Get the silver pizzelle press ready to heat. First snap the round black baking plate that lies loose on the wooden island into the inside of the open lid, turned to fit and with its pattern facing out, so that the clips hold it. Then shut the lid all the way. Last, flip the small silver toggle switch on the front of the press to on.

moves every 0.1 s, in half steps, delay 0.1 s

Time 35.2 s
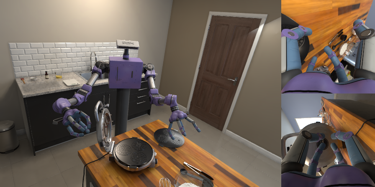C524 R431667470576526441529568567034t500473679i526500679m500526679r473500679 L597686508535571438586450492170t500610679i580500679m500420679r507500665

Rt500504500i495500500m500495500r505500500
Rt500504500i495500500m500495500r505500500
Rt500505500i494500500m500494500r506500500
Ri495500500m500495500r505500500
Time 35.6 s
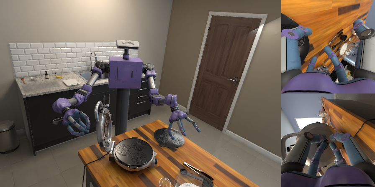C524 R431667470576526441529568567022t500478679i520500679m500520679r480500679 L597686508535571438586450492170t500610679i580500679m500420679r507500665

Rt500505500i494500500m500494500r506500500
Rt500505500i494500499m500494499r506500499
Rt500505500i494500499m500494499r506500499
Rt500505500i494500500m500494500r506500500
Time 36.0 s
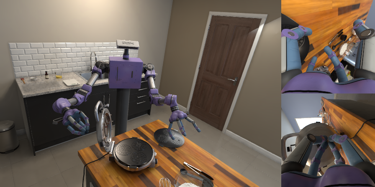C524 R431667470576526441529568567009t500484679i513500679m500513679r486500679 L597686508535571438586450492170t500610679i580500679m500420679r507500665

Rt500505500i495500500m500495500r505500500
Rt500505499i494500499m500494499r506500499
Rt500507499m500494498 L502512492
Rt500503498i494500497m500494497r505500497 L507528483
